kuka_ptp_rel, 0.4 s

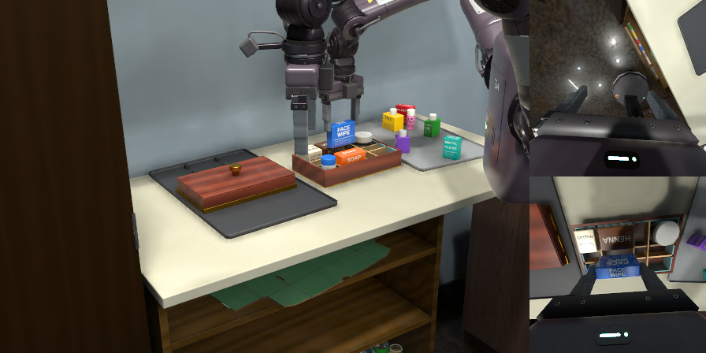R joints -23 128 12 104 -65 29 -8, 444 -416 138, 0 0 -100, -75 -66 0, 78. L joints 159 27 -140 96 -81 55 135, 463 227 331, 0 0 -100, 0 -100 0, 110. Torso joints 703. Base. Camera 345 1234 682, 17 -91 -39, -99 -17 -4

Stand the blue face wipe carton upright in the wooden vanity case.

R: PTP_REL {A1 -2.53, A2 -1.00, A3 -0.18, A4 0.41, A5 2.20, A6 -2.36, A7 0.85}
R: GRIP(77.1)
